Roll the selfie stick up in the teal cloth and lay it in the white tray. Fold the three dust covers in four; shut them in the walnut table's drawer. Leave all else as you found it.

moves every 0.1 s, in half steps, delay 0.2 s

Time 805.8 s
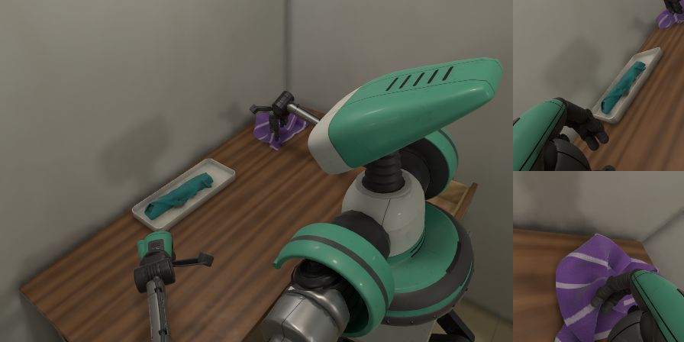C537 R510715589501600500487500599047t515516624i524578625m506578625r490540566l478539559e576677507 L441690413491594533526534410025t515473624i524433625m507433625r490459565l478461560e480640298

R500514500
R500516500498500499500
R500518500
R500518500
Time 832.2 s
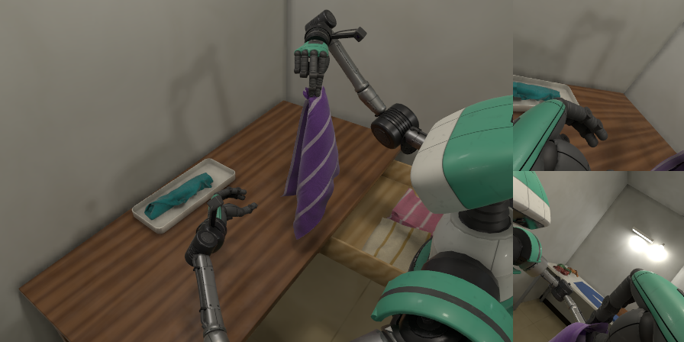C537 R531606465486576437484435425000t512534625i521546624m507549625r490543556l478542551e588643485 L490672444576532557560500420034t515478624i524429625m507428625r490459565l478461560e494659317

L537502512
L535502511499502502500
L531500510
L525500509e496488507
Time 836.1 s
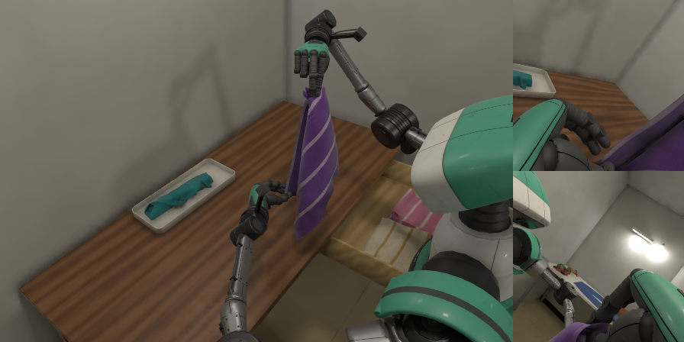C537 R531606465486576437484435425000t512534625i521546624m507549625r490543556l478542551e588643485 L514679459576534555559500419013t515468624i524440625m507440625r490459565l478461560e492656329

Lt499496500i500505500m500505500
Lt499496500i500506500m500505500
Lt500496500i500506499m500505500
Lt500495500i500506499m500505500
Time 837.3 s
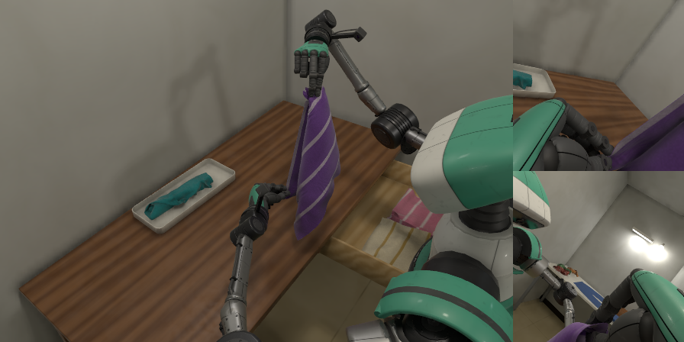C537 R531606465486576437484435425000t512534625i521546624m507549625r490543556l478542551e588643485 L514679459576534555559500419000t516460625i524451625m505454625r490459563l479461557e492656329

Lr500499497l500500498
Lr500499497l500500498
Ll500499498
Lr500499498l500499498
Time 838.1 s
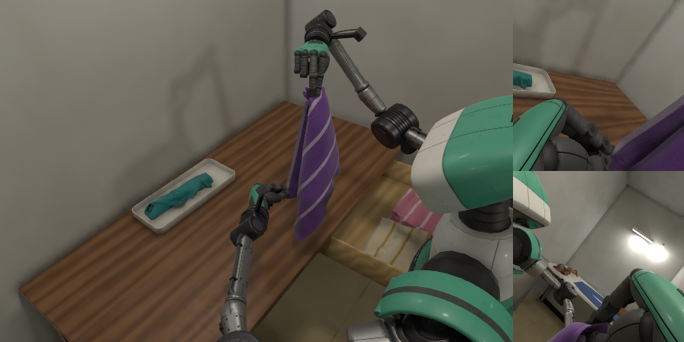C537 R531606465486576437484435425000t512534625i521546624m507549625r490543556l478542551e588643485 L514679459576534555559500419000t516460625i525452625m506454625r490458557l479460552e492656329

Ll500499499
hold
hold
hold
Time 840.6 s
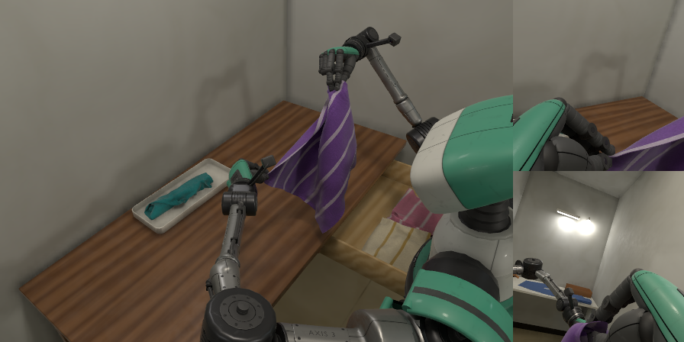C537 R547613484472560425439429465000t512534625i521546624m507549625r490543556l478542551e616659492 L499659455551563559562521425000t516459625i525452625m506455625r490457556l478458551e492622325

R517526528485526487500 L488448500497494521500e514462499
R515528527486524485500 L492446502497494521500e513470498
R515528527484524484500 L495446502497494521500
R515530527483524486500 L498448503497494521500i494513494
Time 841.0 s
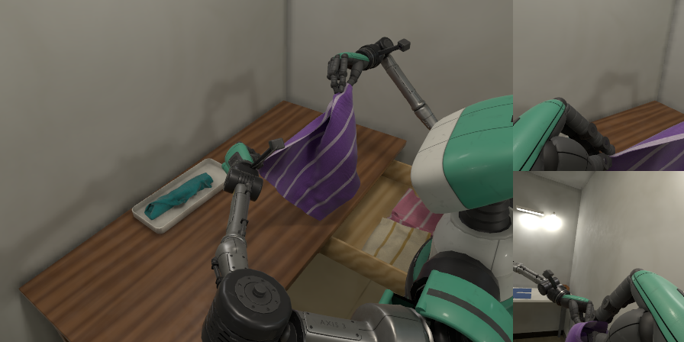C537 R551618491464554424427433487000t512534625i521546624m507549625r490543556l478542551e630663490 L496648455538571560561529427000t516459625i525452625m506455625r490457556l478458551e496611324

R512530523485524487500 L501446507497494521500
R509530521485524487500 L502446508495494520500
R505530519483524486500 L504446509496496519500
R504532518483524486500 L506448510498496520500i495514493e519466511
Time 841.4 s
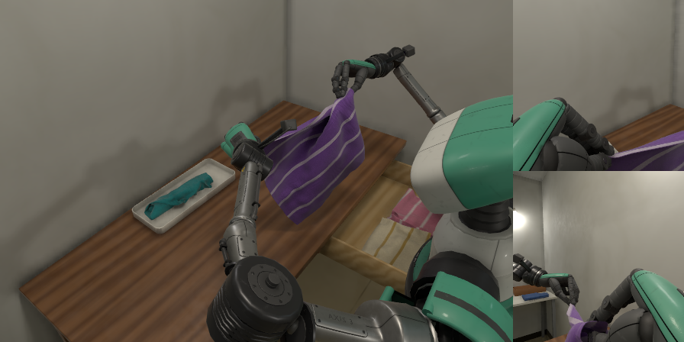C537 R553625496455549425420441509000t512534625i520546624m507549625r490543556l478542551e642666488 L495637456523577559559537428000t516459625i524452625m506455625r490457556l478458551e499605324

R502532517486524485500 L508448511497494521500e523464513
R503530515486524485500 L511448513497494521500e522466517
R499530513483524486500 L514448515498496520500e521470519
R496530511483526486500 L516448516498496520500e523468520
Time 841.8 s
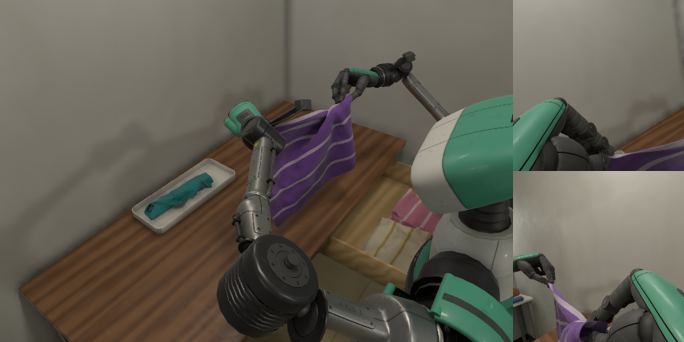C537 R553631500447545428418452531000t512534625i520546624m507549625r490543556l478542551e650669483 L496626458509581558556544430000t516458624i524452625m506455625r490457556l478458551e503597327

R493530508486526485500 L515452518498494520500e526470524
R492528507486524485500 L519452520498494520500e527470525
R489528508483524486500 L520454521498494520500
R489526508485524487500 L521452523498494520500
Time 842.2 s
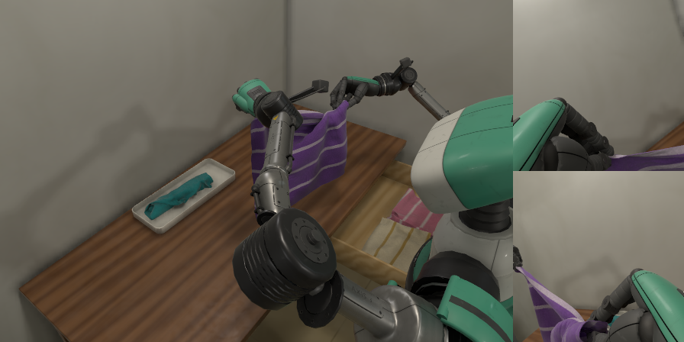C537 R552638503438543434421466552000t512534625i520546624m507549625r490543556l478542551e657671479 L498615462495582557551551431000t515458624i524452625m506455624r490457556l478458551e508591331

R486526504485524487500 L521456523498496520500
R486522501483526486500 L524460523498496520500
R484522500484526484500 L522462522496496519500
R482520499486524485500 L520466521497496517500
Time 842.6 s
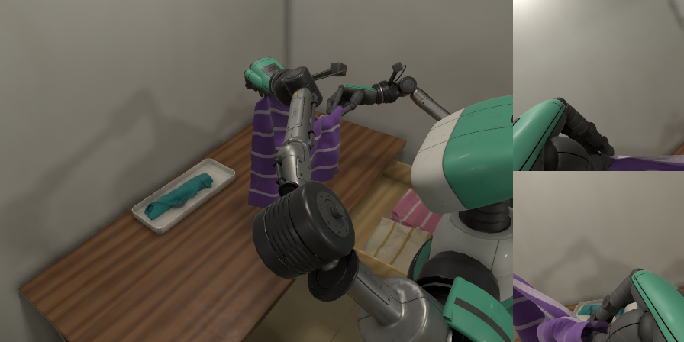C537 R549644504431541440430482569000t512534625i520546624m507549625r490543556l478542551e661670477 L503605467481581555546557432000t516458624i524452625m506455624r490457556l478458551e514585338

R484518500486520488500 L516474516499496513500e512494523
R487514499490518490500 L512480511500498509500e504502518
R491508500492512493500 L506488506500498504500e501502510
R496504500495506497500 L503496504
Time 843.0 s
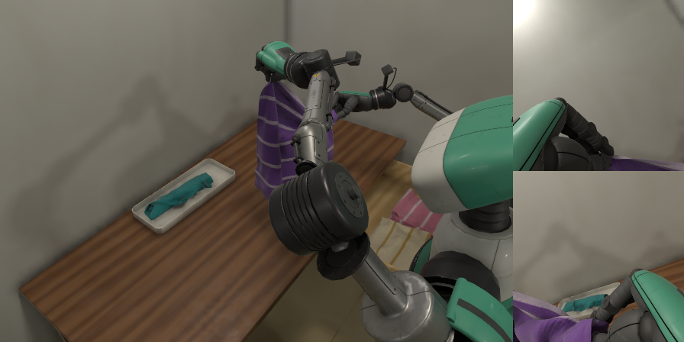C537 R545648505426542448441496581000t513533625i520546624m507549625r490543556l478542551e665666477 L506598471470579553541561432000t516458624i524452625m506456624r490457556l478458551e519582343

L502496501
hold
hold
hold
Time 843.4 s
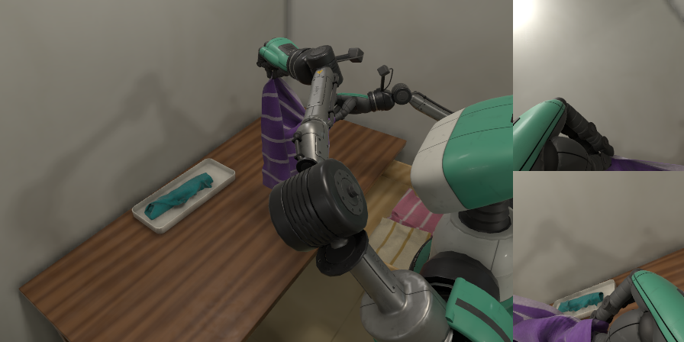C537 R544649505424542450445500583000t513533625i520546624m507549625r490543556l478542551e666664477 L507597472469579553541561432000t516458624i524452625m506456624r490457556l478458551e519582345

hold
hold
hold
hold
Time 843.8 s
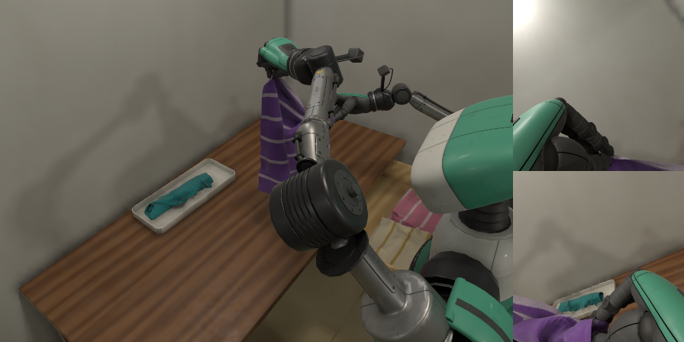C537 R544649505424542450444500583000t513533625i520546624m507549625r490543556l478542551e666664477 L507597472469579553541561432000t516458624i524452625m506456624r490457556l478458551e519582345

hold
hold
hold
hold
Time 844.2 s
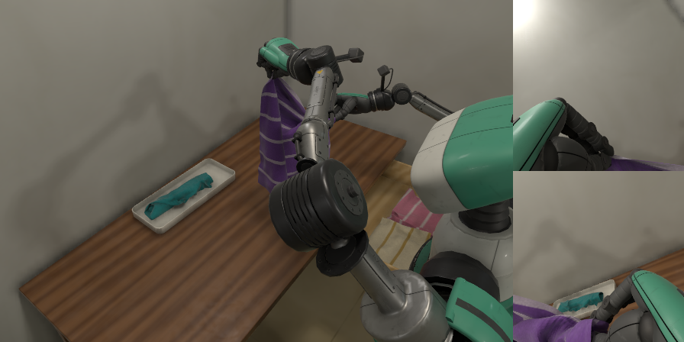C537 R544649505424542450444500583000t513533625i520546624m507549625r490543556l478542551e666664477 L507597472469579553541561432000t516458624i524452625m506456624r490457556l478458551e519582345

hold
hold
hold
hold
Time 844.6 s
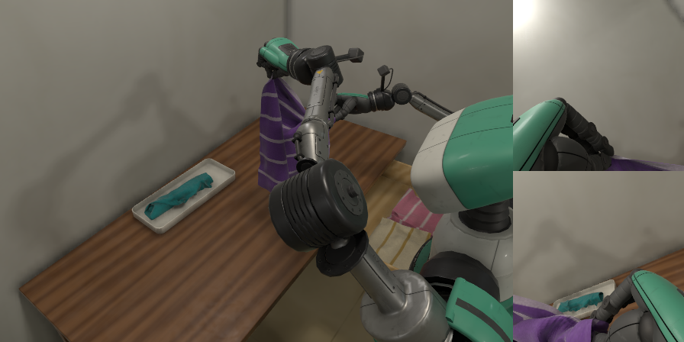C537 R544649505424542450444500583000t513533625i520546624m507549625r490543556l478542551e666664477 L507597472469579553541561432000t516458624i524452625m506456624r490457556l478458551e519582345

hold
hold
hold
hold
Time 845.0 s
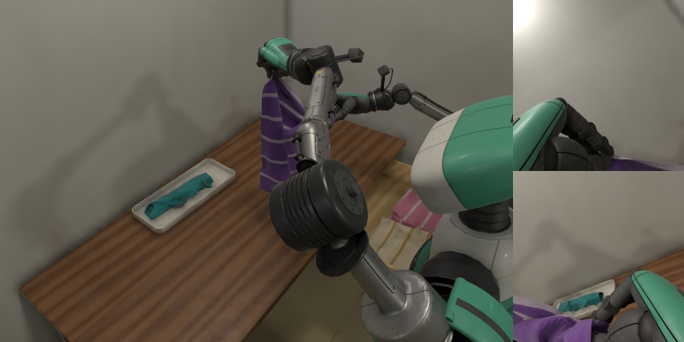C537 R544649505424542450444500583000t513533625i520546624m507549625r490543556l478542551e666664477 L507597472469579553541561432000t516458624i524452625m506456624r490457556l478458551e519582345

hold
hold
hold
hold
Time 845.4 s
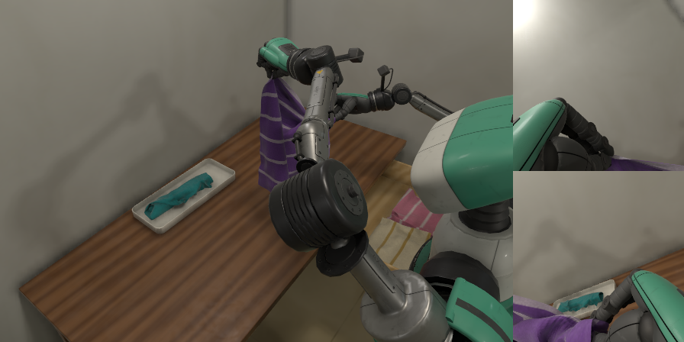C537 R544649505424542450444500583000t513533625i520546624m507549625r490543556l478542551e666664477 L507597472469579553541561432000t516458624i524452625m506456624r490457556l478458551e519582345

hold
Rt506532487i499489495m498488493
Rt504520493i502501500m499498497r500499502l501499502
Rt503500498i504516502m500514500r500499504l500499503
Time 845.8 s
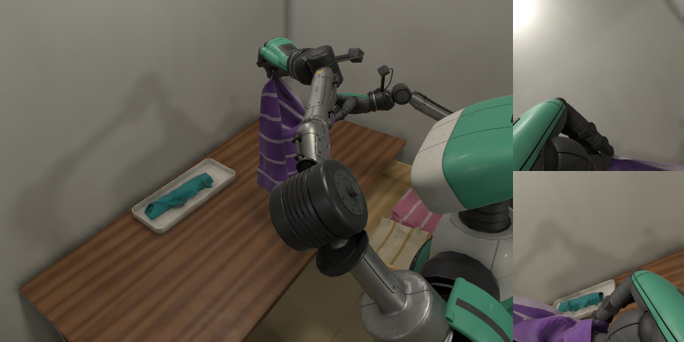C537 R544649505424542450444500583000t513533625i520546624m507549625r490543556l478542551e666664477 L507597472469579553541561432000t516458624i524452625m506456624r490457556l478458551e519582345

Rt503488499i504524501m501523500r500498509l501497506
Rt502483500i501521500m500522500r500498507l501498506
Rt500486501i500514499m500512500
Rt500495500i500505499r500500502l500500502
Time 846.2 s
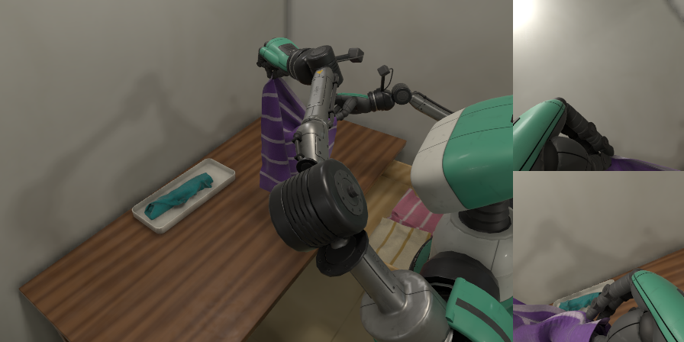C537 R544649505424542450444500583021t515529624i524564626m507566625r490541562l479540556e666664477 L507597472469579553541561432000t516458624i524452625m506456624r490457556l478458551e519582345

Ri500501500m500500501l500500501
Rr500500501
Rm500499500
hold
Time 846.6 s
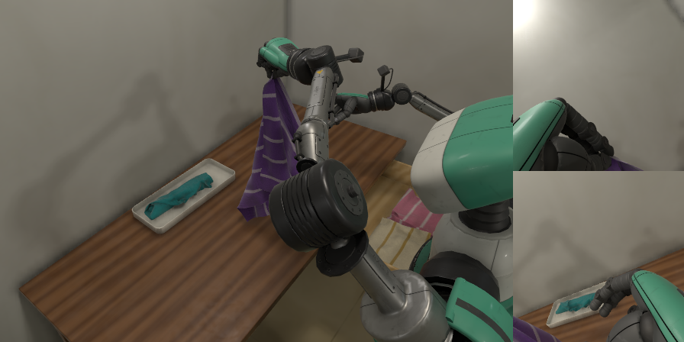C537 R544649505424542450445500583037t515521624i524573625m507573625r490541566l479539559e666664477 L507597472469579553541561432000t516458624i524452625m506456624r490457556l478458551e519582345

hold
hold
hold
hold
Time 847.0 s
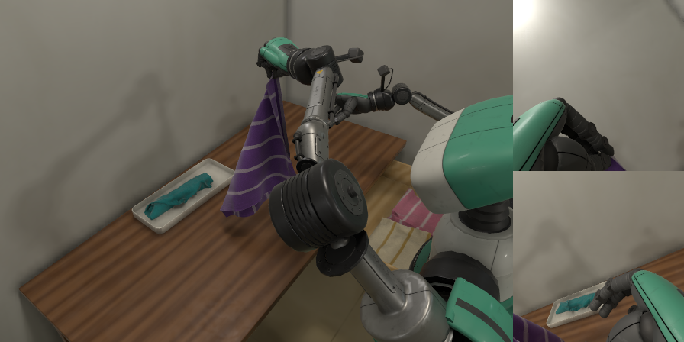C537 R544649505424542450445500583037t515521624i524573625m506572625r490540566l479539559e666664477 L507597472469579553541561432000t516458624i524452625m506456624r490457556l478458551e519582345

hold
hold
hold
hold
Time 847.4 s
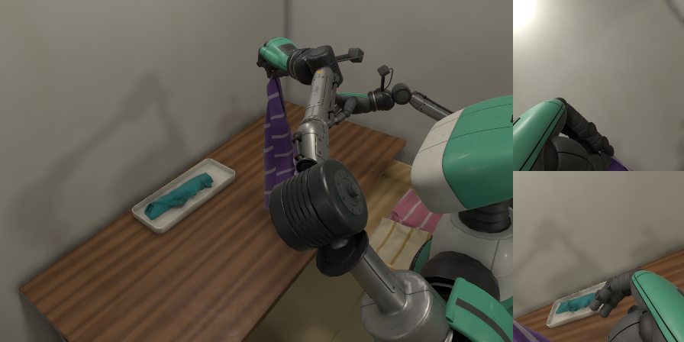C537 R544649505424542450445500583037t515521624i524573625m506572625r490540566l479539559e666664477 L507597472469579553541561432000t516458624i524452625m506456624r490457556l478458551e519582345

hold
hold
R507496504
R514492508
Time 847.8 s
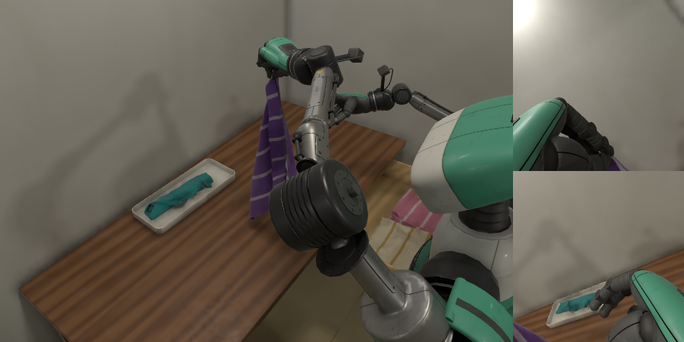C537 R544649505424542450445500583037t515521624i524573625m506572625r490540566l479539559e666664477 L507597472469579553541561432000t516458624i524452625m506456624r490457556l478458551e519582345

R520488514
R525488516
R525494516
R522504514499498502500
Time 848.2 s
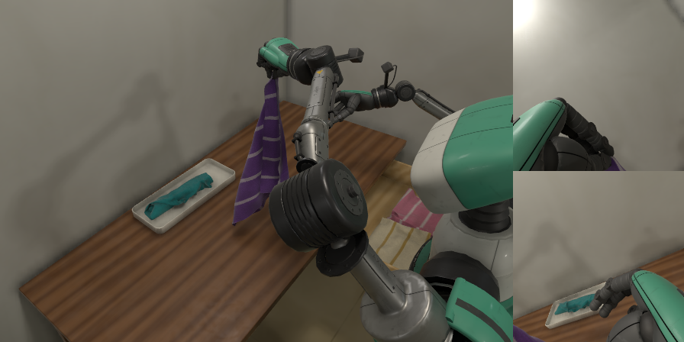C537 R548647507424542450445500583037t515521624i524573625m506572625r490540566l479539559e666665476 L507597472469579553541561432000t516458624i524452625m506456624r490457556l478458551e519582345

R512520511e506512490
R503536506499496502500
R499546502496496503500
R498550503497496505500
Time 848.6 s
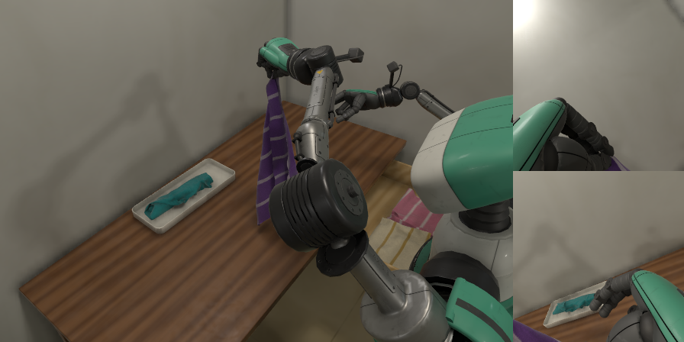C537 R551650510425541449444500583037t515521624i524573625m507572625r490540566l479539559e666668475 L507597472469579553541561432000t516458624i524452625m506456624r490457556l478458551e519582345

R498552503498496503500
R496552503498496503500
R496552503498496503500
R497550501496498503500
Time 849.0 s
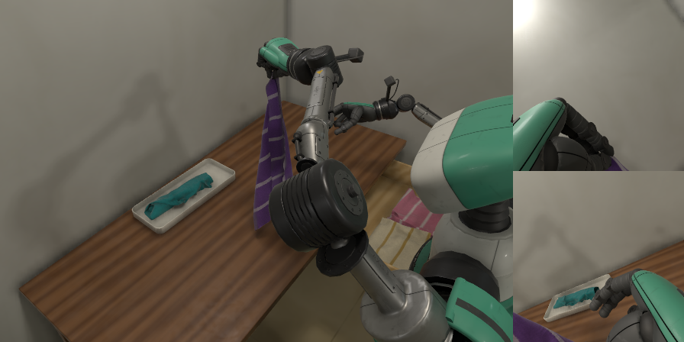C537 R551661511425538445441500581037t515521624i524573625m507572625r490540566l479539559e666674472 L507597472469579553541561432000t516458624i524452625m506456624r490457556l478458551e519582345

R497542501496498503500e497516489
R499534502498498503500e497510494
R499520502e497508496
R500510500
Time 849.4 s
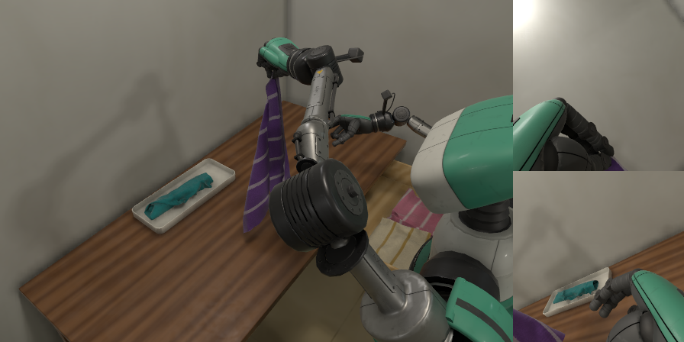C537 R550671511426535443439500579037t515521624i524573625m507572625r490540566l479539559e665679469 L507597472469579553541561432000t516458624i524452625m506456624r490457556l478458551e519582345

R500502500
hold
hold
hold
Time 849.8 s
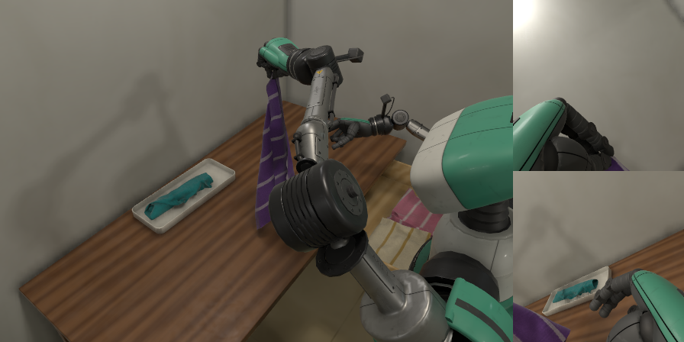C537 R550673511425534443439500579037t515521624i524573625m507572625r490540566l479539559e665680468 L507597472469579553541561432000t516458624i524452625m506456624r490457556l478458551e519583345

hold
hold
hold
hold
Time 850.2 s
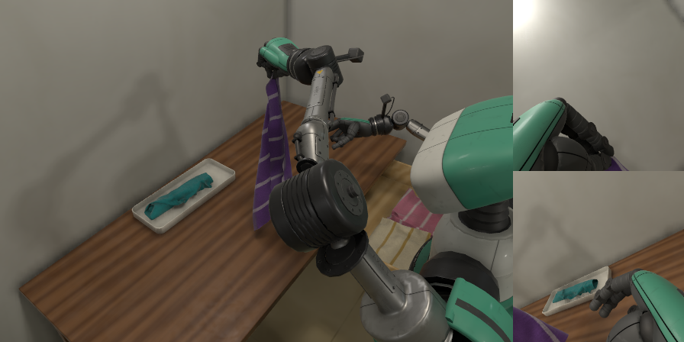C537 R550673511425534443439500579037t515521624i524573625m507572625r490540566l479539559e665680468 L507597472469579553541561432000t516458624i524452625m506456624r490457556l478458551e519583345

hold
hold
hold
hold
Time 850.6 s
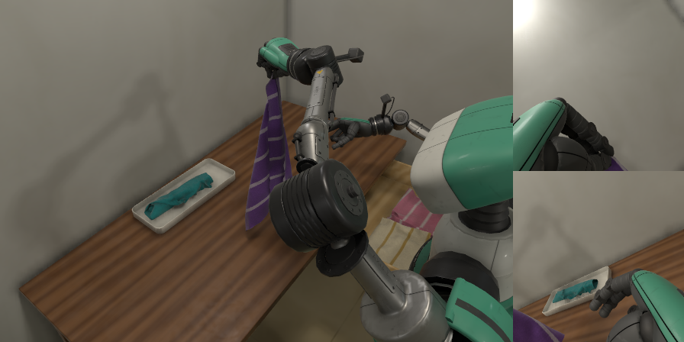C537 R550673511425534443439500579037t515521624i524573625m507572625r490540566l479539559e665680468 L507597472469579553541561432000t516458624i524452625m506456624r490457556l478458551e519583345

hold
hold
hold
hold
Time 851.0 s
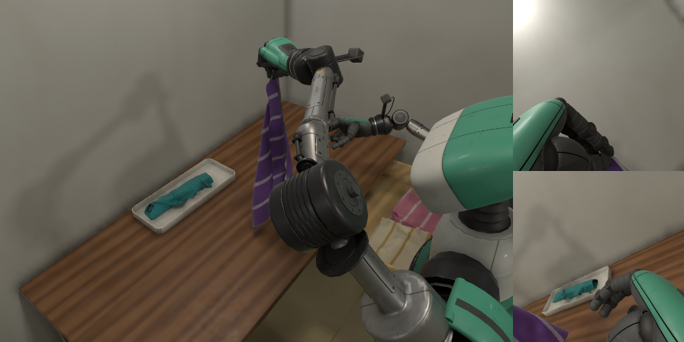C537 R550673511425534443439500579037t515521624i524573625m507572625r490540566l479539559e665680468 L507597472469579553541561432000t516458624i524452625m506456624r490457556l478458551e519583345

hold
hold
hold
hold
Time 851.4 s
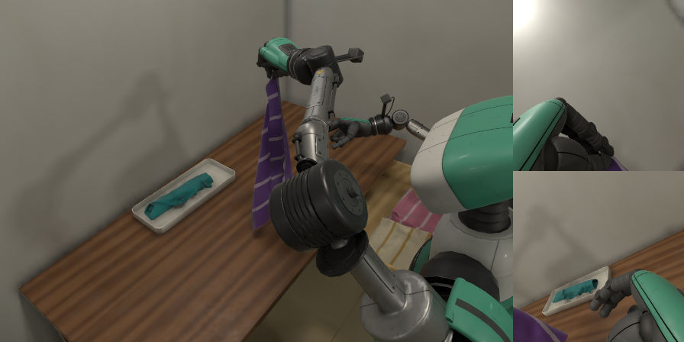C537 R550673511425534443439500579037t515521624i524573625m507572625r490540566l479539559e665680468 L507597472469579553541561432000t516458624i524452625m506456624r490457556l478458551e519583345

hold
hold
hold
hold
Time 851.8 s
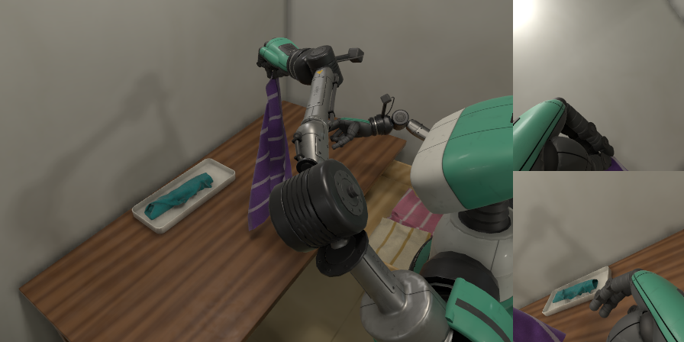C537 R550673511425534443439500579037t515521624i524573625m507572625r490540566l479539559e665680468 L507597472469579553541561432000t516458624i524452625m506456624r490457556l478458551e519583345

hold
hold
hold
hold
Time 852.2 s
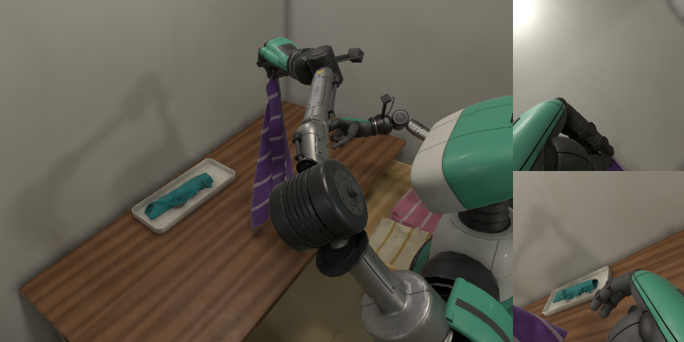C537 R550673511425534443439500579037t515521624i524573625m507572625r490540566l479539559e665680468 L507597472469579553541561432000t516458624i524452625m506456624r490457556l478458551e519583345

hold
hold
hold
hold
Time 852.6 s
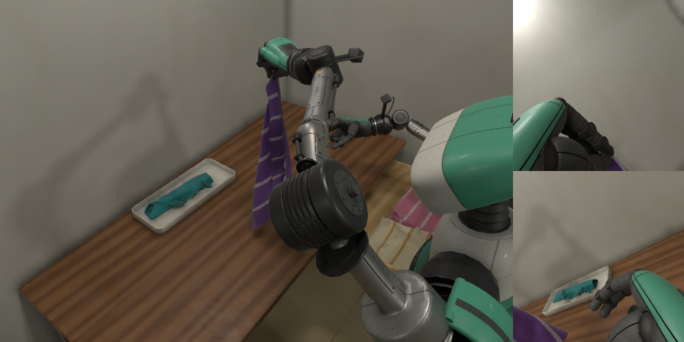C537 R550673511425534443439500579037t515521624i524573625m507572625r490540566l479539559e665680468 L507597472469579553541561432000t516458624i524452625m506456624r490457556l478458551e519583345

hold
hold
hold
hold
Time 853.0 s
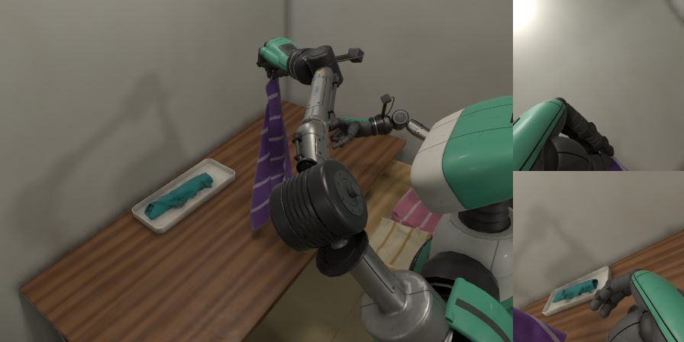C537 R550673511425534443439500579037t515521624i524573625m507572625r490540566l479539559e665680468 L507597472469579553541561432000t516458624i524452625m506456624r490457556l478458551e519583345

hold
hold
hold
hold
hold
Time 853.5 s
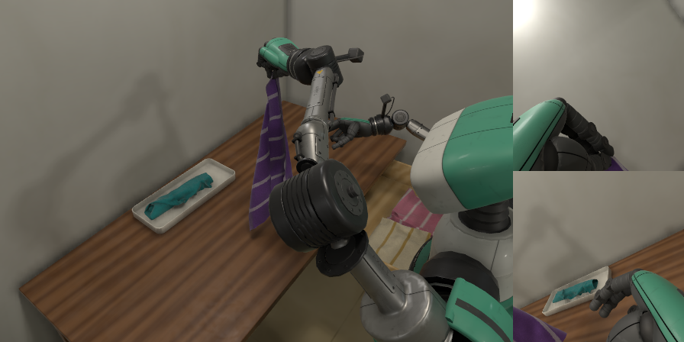C537 R550673511425534443439500579037t515521624i524573625m507572625r490540566l479539559e665680468 L507597472469579553541561432000t516458624i524452625m506456624r490457556l478458551e519583345

hold
hold
hold
hold
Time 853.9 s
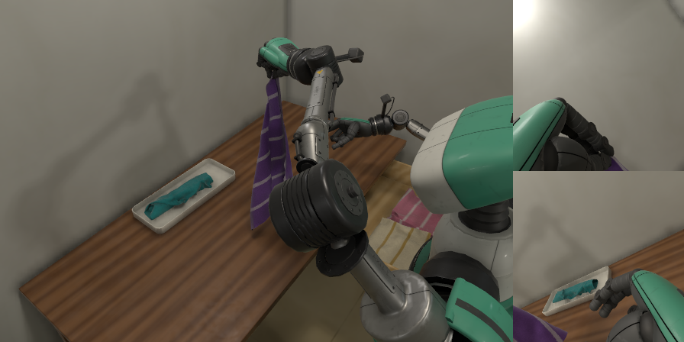C537 R550673511425534443439500579037t515521624i524573625m507572625r490540566l479539559e665680468 L507597472469579553541561432000t516458624i524452625m506456624r490457556l478458551e519583345

hold
L500500500499500502500
L500498500495500504500
L500498500491500508500
L500498500488498514500
L500498500484498516500
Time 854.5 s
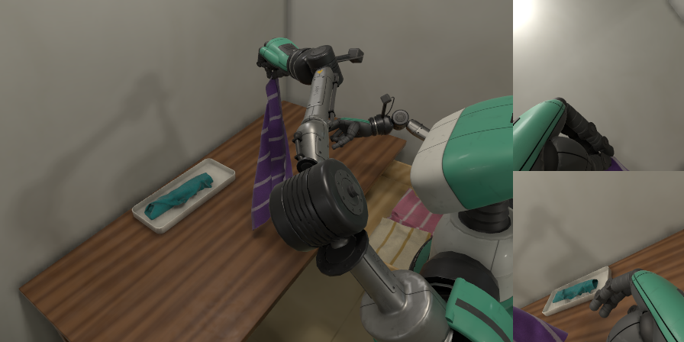C537 R550673511425534443439500579037t515521624i524573625m507572625r490540566l479539559e665680468 L507597472467579551539561431000t516458624i524452625m506456624r490457556l478458551e520582346

L500498500481498517500e503504520
L500498500480498519500e495510525
L497500501479498520500e497510526
L498498499479498520500
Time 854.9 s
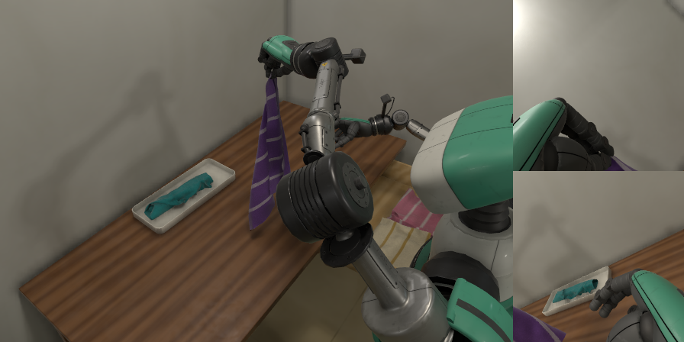C537 R550673511425534443439500579037t515521624i524573625m507572625r490540566l479539559e665680468 L506597472458580542534557425000t515458624i524452625m506456624r490457556l478458551e521582348

L500500500478496519500
L500496500480496519500
L502500501480498519500
L500500500479498520500e512502523
